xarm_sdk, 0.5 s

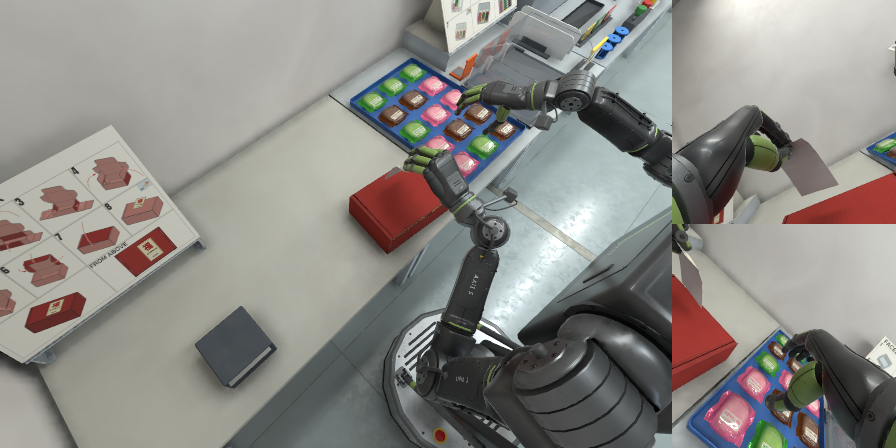R 498 -254 949, 29 12 -95, 89 34 32, 73, tips 15 3 124, 21 91 126, 4 91 125, -12 91 122, -27 92 108. L 472 -19 992, 89 1 -47, -47 -1 -89, 0, tips 15 -41 123, 21 -51 125, 4 -54 124, -13 -48 122, -28 -50 109. Base. Camera 181 429 1597, 39 -29 -87, -60 -80 0
right.set_servo_cartesian([498.2, -254.2, 949.2, 161.6, -0.3, 111.0])
right.set_gripper_position(644)
right.move_thumb(15.4, 3.1, 124.1)
right.move_index(20.9, 90.8, 125.6)
right.move_middle(3.8, 90.9, 125.4)
right.move_ring(-12.2, 90.7, 121.7)
right.move_little(-27.3, 92.5, 108.0)
left.set_servo_cartesian([471.7, -18.8, 991.9, -117.7, -0.3, -89.4])
left.set_gripper_position(0)
left.move_thumb(14.8, -41.3, 123.1)
left.move_index(20.5, -51.1, 125.3)
left.move_middle(4.5, -53.8, 123.8)
left.move_ring(-12.8, -48.2, 121.7)
left.move_little(-27.6, -50.5, 109.4)
base.move(0.0, 0.0, 0.0)

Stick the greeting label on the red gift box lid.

right.set_servo_cartesian([496.0, -234.7, 947.3, 164.1, 0.6, 116.3])
right.set_gripper_position(408)
right.move_thumb(15.4, 18.5, 124.2)
right.move_index(20.9, 78.2, 125.6)
right.move_middle(3.8, 77.1, 125.4)
right.move_ring(-12.2, 76.8, 121.8)
right.move_little(-27.3, 77.4, 109.0)
left.set_servo_cartesian([470.0, -18.4, 973.0, -117.9, -0.4, -89.7])
left.move_thumb(16.8, -53.1, 118.3)
left.move_index(20.0, -40.9, 120.8)
left.move_middle(4.6, -50.5, 122.2)
left.move_ring(-12.8, -48.1, 121.7)
left.move_little(-27.5, -50.9, 109.4)
base.move(-0.1, 0.0, 0.0)
